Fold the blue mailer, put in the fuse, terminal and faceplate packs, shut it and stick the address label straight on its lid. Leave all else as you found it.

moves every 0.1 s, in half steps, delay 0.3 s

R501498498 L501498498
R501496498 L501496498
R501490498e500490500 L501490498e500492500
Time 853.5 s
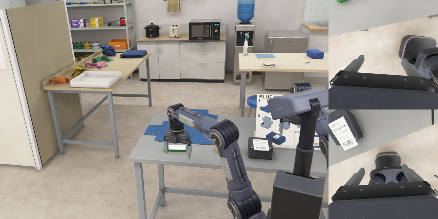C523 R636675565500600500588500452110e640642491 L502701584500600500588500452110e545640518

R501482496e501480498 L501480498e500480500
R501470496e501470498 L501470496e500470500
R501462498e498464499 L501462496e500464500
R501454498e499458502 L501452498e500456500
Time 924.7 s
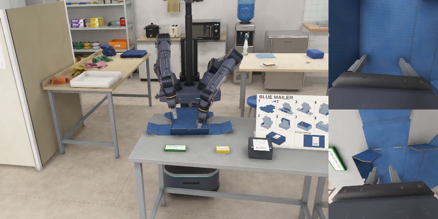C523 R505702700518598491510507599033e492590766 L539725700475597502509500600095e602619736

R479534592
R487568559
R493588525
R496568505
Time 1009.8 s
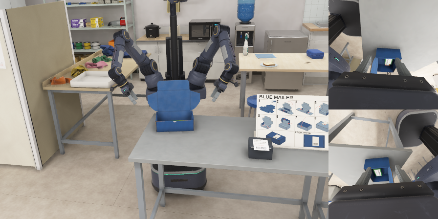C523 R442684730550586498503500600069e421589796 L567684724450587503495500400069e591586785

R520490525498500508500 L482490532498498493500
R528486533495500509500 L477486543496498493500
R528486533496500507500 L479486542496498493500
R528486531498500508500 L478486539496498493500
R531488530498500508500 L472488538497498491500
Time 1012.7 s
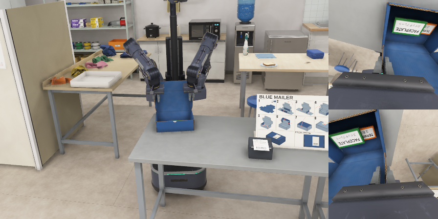C523 R477684729502592539400500505022e440600769 L532684727501592539400500502007e567596765

R488444478473526498500 L511442476474474503500
R480420469463524497500 L518420468463476506500
R471430479458498494500 L528432477459502511500
R462462495459466490500 L538464491461534513500
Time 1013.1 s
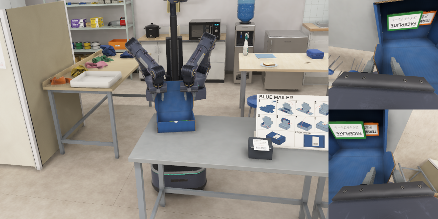C523 R478682727497593535400500492045e442598769 L531682725506594535401501515044e566595766

R454490507462446489500 L547490504462554514500
R450500512464438487500 L550500509462562514500
R449506516464436489500 L553504512464564514500
R451506517462436489500 L550506513464564514500
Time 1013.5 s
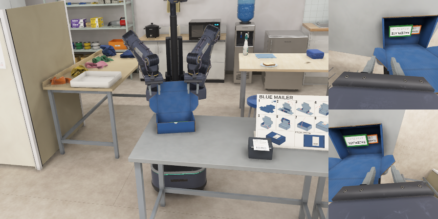C523 R473670723502600509400503491045e435588784 L536670721498600510401497515044e574585779

R457508518462436489500 L545508516464564514500
R462510522465436485500e462496570 L540510520466564517500
R472516529471438477500e457508554 L531516528472562525500
R481520536480442469500e448520535 L521520533480558532500
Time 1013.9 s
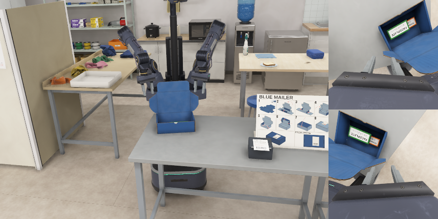C523 R463671725512598486415503448045e426583800 L546671722487598487418497557044e587580793

R490526541484442464500e437536521 L513526539487558538500
R497530545482440461500 L505528545488562540500
R503530545481438459500 L499528546486562542500
R508528542481438459500 L494528542485560544500
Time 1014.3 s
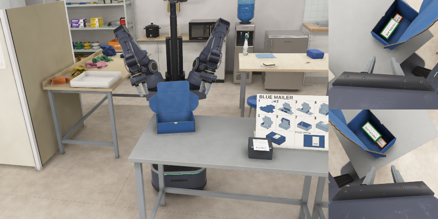C523 R457674731535590476444500417045e418584812 L553674728464590478449501586044e596580803

R532528524485452460500 L469528526487546542500e571572450
R563528504491470460500 L439528509492532541500
R574522484496486465500 L428522491496516534500
R565514471497494474500 L434514476498506527500
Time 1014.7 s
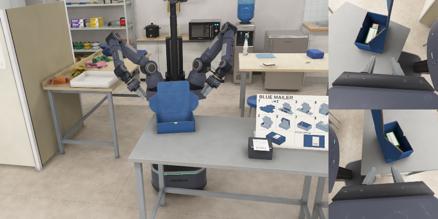C523 R457680739567574488483499401045e402597812 L553680736433574492489500599044e609588800

R559504476498498487500 L440504478500500515500
R563500483 L437500487
R566498495 L434498499
R571498500500500500460 L431498509500500500460
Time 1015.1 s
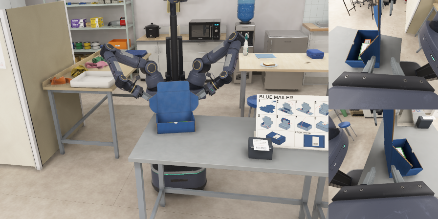C523 R469685737583555496497497400045e392615803 L540685735417555501503504600044e618603788

R559500505500500500460 L442500512500502500460
R542500506501498498460 L459500511500500500460
R525498514 L478500510
R525498520501494498463 L481502513501500496468
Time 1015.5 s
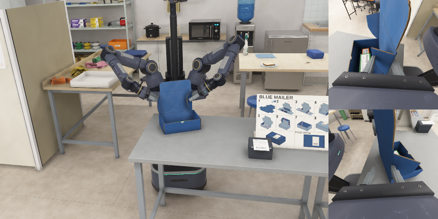C523 R482685734584553495496496400045e394617796 L528685733415553501503504600044e616606782

R505500512 L494504513
R502500507 L496502520
R503500503
hold
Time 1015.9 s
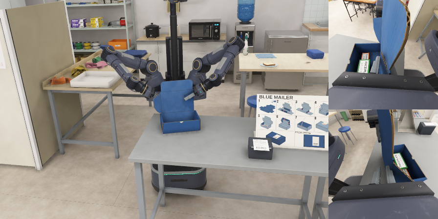C523 R488685736585553495496497400007e395617793 L522685734414551499501504600015e616607780

hold
hold
hold
hold
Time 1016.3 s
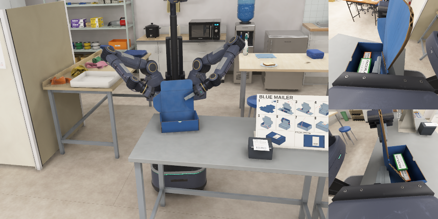C523 R488685737585552495497496400000e395617794 L522685734414551496498504600011e617607781

hold
R486498504
R469496505499500502540
R447494503499502502540
R430492498499500502540
R419494486501500504540
R419496478500498508537
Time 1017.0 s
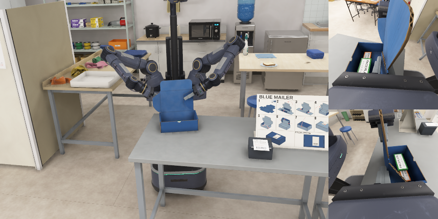C523 R486685738585553496497496400000e394617796 L521684735414551497499504600011e616607780

R450498487500496506500
R473500494
hold
hold
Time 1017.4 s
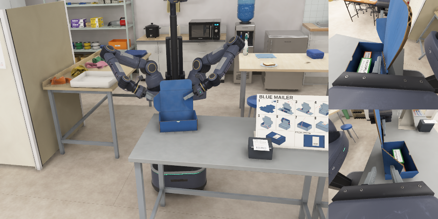C523 R472684737584555497499497400047e392615801 L521684735414551499501504600011e616607780

hold
R524502497499504496500
R550506492500506494500
R567506491
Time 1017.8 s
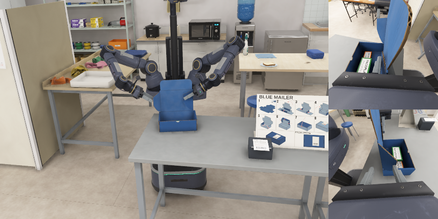C523 R468684736583556498500496400054e392615801 L521685735414551500502504600010e616607780

R574502491501500498500 L501502502
R575500495
R571498500500500500460
R553498503500500500460
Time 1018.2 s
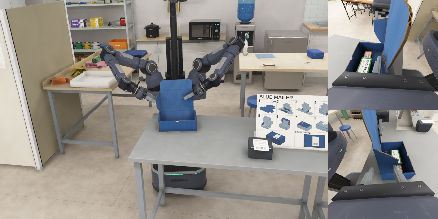C523 R476685734584553496497496400055e393617797 L522685736414551501503504600010e616607780

R534498504498500499460
R519500508
R509498511
R503498511500500500490
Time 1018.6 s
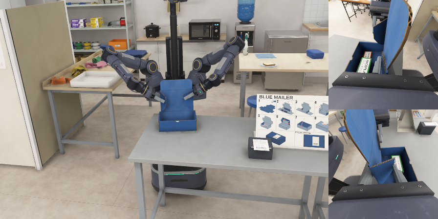C523 R490685733585553496497497400054e397618790 L522685736414551501503504600010e616607780

R502498507500500500474
hold
hold
hold
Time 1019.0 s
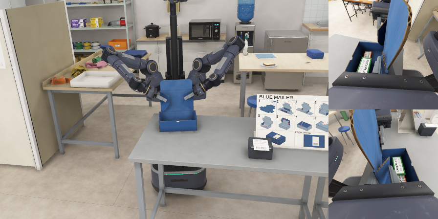C523 R492685734585553495497496400030e397618790 L522685736414551500502504600010e616607780

hold
hold
hold
hold
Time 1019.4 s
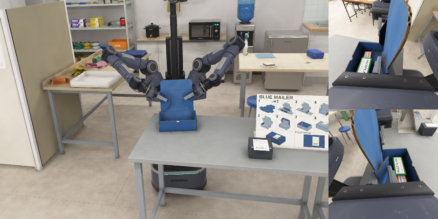C523 R492685735585553496497496400017e397618790 L522685735414551500502503600010e616607780

R499498502500500500540
R498498506500502500540
R494498505500500500540
R487498500500500500540
R468490495500500500540
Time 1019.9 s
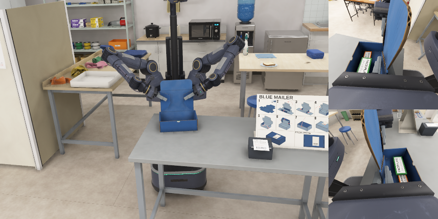C523 R492685736585553496497497400008e397618790 L522685735414551499500503600010e616607780

R444480498500500500531
R421468512
R408460529499500502500
R421448549502500515500
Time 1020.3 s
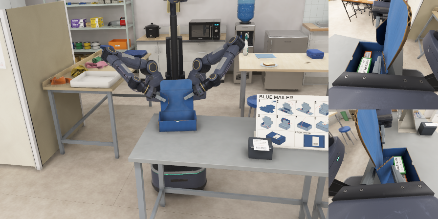C523 R489684735585553495497497400048e396617792 L522685736414551500503504600010e616607780

R443436564504500530500
R468426578504500541500
R491428579506500543500
R527440562506500550500
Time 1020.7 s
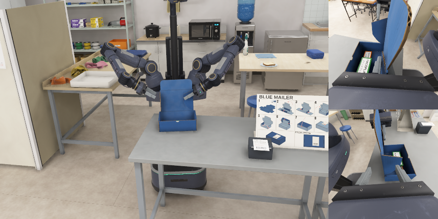C523 R473677740583556495496497400070e394609806 L522685736414551501503504600010e616607780

R561454541507498552500
R580472520505498547500
R580482505503500540500
R576490496500500534500
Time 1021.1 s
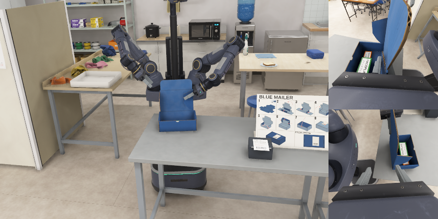C523 R470663754562579497496499400070e417582824 L522685736414551500503504600010e616607780

R576494491500500534500e483532390
R574496491500500534500e500536373
R577496487501500538500e528540356
R579498486501500540500e571532360
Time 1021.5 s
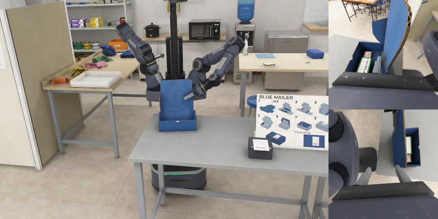C523 R486659756535594499497500400070e422580817 L522685736414551501503504600010e616607780

R575500479499502537500
R545500461499502523500
R514506446
R495520440
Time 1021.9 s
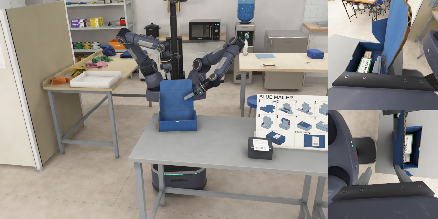C523 R502658753510599501497501400070e428588790 L522685736414551501503504600010e616607780

R495538440
R495556448
R496566459501498498491 L496500507492506491540
R494552471 L499500504496506493540
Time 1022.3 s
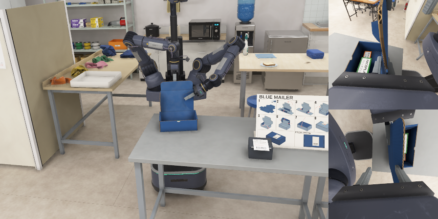C523 R507659744499600500496500400068e438591778 L522685735413550500501500600011e616608780

R495534475501500498481 L503500503497506495540
R495520482e497520480 L511498499497504497540
R496516493 L527494493496502499539
R496510499 L553486491498502499500
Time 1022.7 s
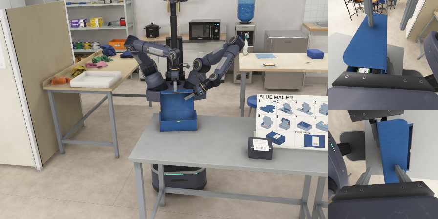C523 R507669735500600499497499400070e440596772 L522685735414552500501502600016e615607780

L580484490
L597496491
L596512485500500494500
L570530462501500475500
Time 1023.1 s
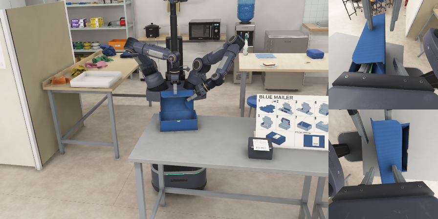C523 R507672732500600499496499400050e440599769 L528684734415553500503504600066e616605783

L537542440502500457500
L503552426504500445500
L481560425501498446500
L454570445500498465500
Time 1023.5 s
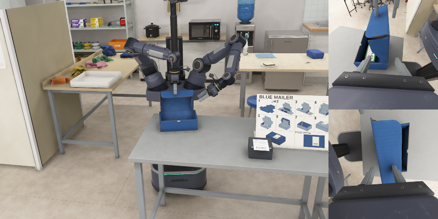C523 R507672732500600499496499400051e439599769 L547686730419558501503503600069e619604787

L445572467
L464558489
L486538498
L498526501
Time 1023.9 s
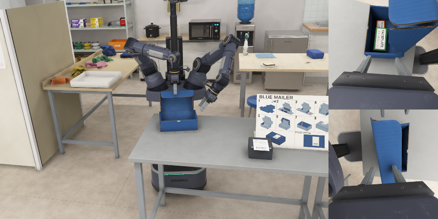C523 R507672731500600499496499400050e440599769 L544698716441581502503500600069e605604772

L498522501
L499520502
hold
hold
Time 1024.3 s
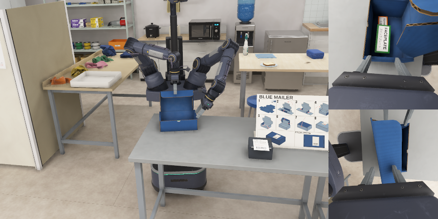C523 R507672732500600499496499400050e440599769 L540707714442582501503500600069e603609766

hold
R496510493502496501500
R498518479502492501500
R497530460
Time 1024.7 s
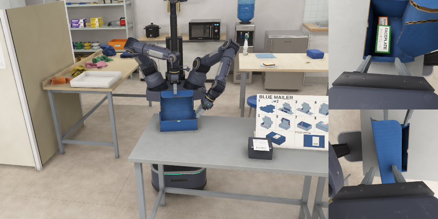C523 R507672732500600499496499400050e440599769 L540707714441581500503502600069e603610766

R500538446502498499503
R498544445505500497500
R498550451509500497505
R499552462515498498500
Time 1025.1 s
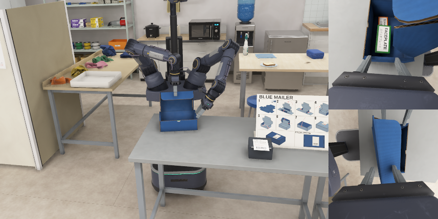C523 R507674729499600499499499400050e441602766 L540707714441581500503502600069e603610767

R497554468519498499500
R499552475523500499500
R497550480523500499500
R498546485523500499497
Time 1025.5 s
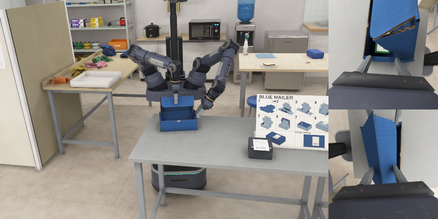C523 R507684717500600505499505400056e445610759 L540707714441581500503502600069e603610767

R499538489521500498510
R498534493515500498497
R497532495507500498506
R499530498501500498500e496524493
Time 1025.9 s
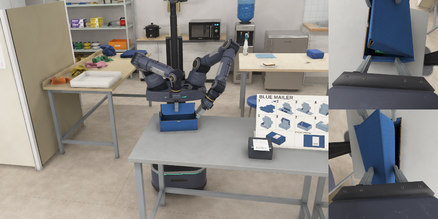C523 R507693712499598520500520402057e451621752 L540707714441581500503502600069e603610767

R498528499494500498511
R499522498480498498500
R498518493465498500503
R498514493456500500500
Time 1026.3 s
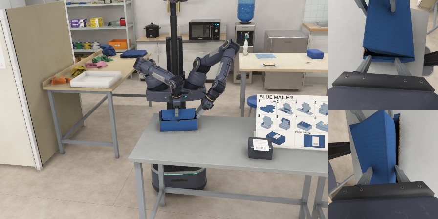C523 R507698710500596527499527404064e454628750 L540707714441581500503502600069e604610767

R496510493454500499500
R497508495461500499500
R497508497466500500500
R498508499475500499500
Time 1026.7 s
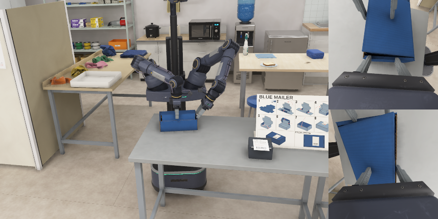C523 R507703708499600507500507400072e449623752 L540707714442581500503502600069e603610767

R498508501485500500500
R498510501
R498510501
hold
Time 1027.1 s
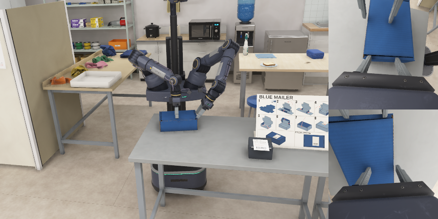C523 R507704708500599484500484401072e446616756 L540707714442581500503502600069e603610766

hold
R475474505503512497463e476490512 L514478489506488502460
R451446510511526493500 L529442471507474506460
R419442511516546488500 L547422447506456514460
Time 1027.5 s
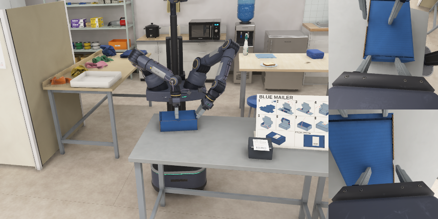C523 R507705708500598482499482402071e446615756 L540707714442581500503502600069e603610766

R398462513524558484500 L559430434506444521500
R385480509528566483500 L569442422505434526500
R387484508529566481500e426508532 L568444420502432528460
R389484509528566483500e430510533 L570444421498432527460
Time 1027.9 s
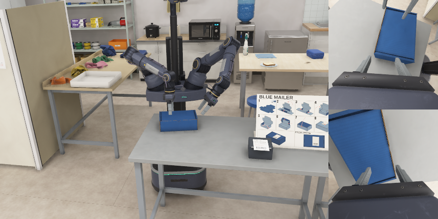C523 R496697709502599489476490403068e439612760 L547697706437577491482497598064e606606771

R389484509526564483500 L565448428497436524470
R389484507526564483500 L546464451495458515500
R389486507526564483500 L522482475
R388484506527564481500
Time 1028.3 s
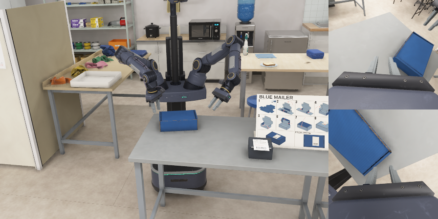C523 R473694710514599505435513425034e423611768 L561685690436565461440489579029e612606778

R389486509523564480500 L501498498499500502500
R391486509512564474500e440512555
R391484509500564471500e432510574 L499498504500500500500
R391484509492564471500e436506583
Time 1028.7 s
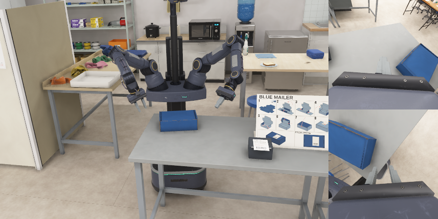C523 R450690711531594513413534464034e412612775 L566682684438562452431487571000e614605780

R393484508490564470500e444506582
R393484508491566468500e451510579
R389484507491568468500e456514577
R389484507491568468500
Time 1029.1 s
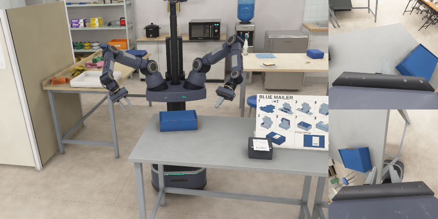C523 R428688713551586494415552505034e399614789 L566682685438562452431486571000e614605780

R389482507491568468500
R387484508491570466500
R393484508493564469500
R423490506494542479500
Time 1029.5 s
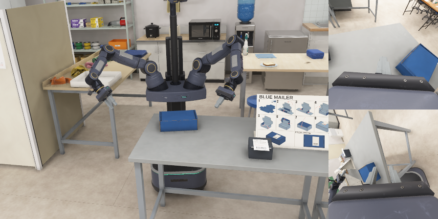C523 R405684713559571462439570537034e390616806 L566682685438562452431486571000e614605780

R462492503496516493500
L502500501
hold
hold
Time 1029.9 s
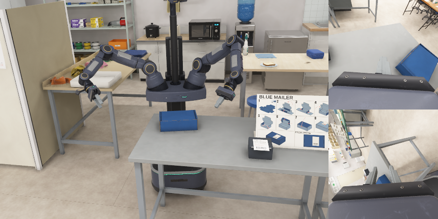C523 R386682714552559438470581551034e386618817 L566682685438562452431486571000e614605780

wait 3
B498498502
B494491507
B487481516
B479471525
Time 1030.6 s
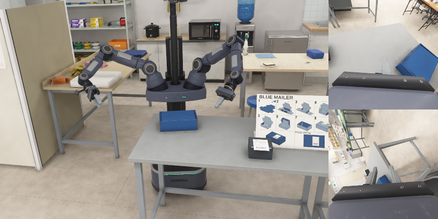C523 R386682714552559438470581551034e386619817 L566682684438562452431486571000e614606779

R494500505 B473463532
B468455538
B465449543
B462444547
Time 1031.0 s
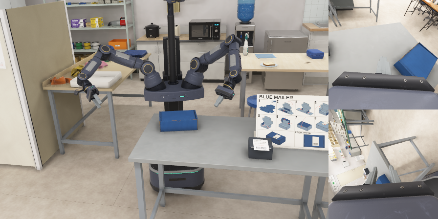C523 R385682714554559440467581549034e381618817 L566682692440562449428486568000e610605789

B461444548
B461443548
B463446546
B465449543
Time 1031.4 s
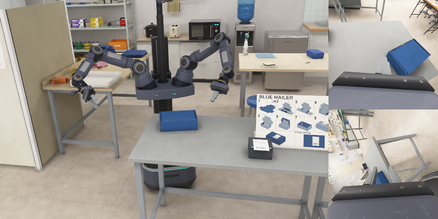C523 R381682715561559447462581545034e365619816 L563682714446562442421486559000e596605815

B469456537
B473462532
B480472525
B487482516
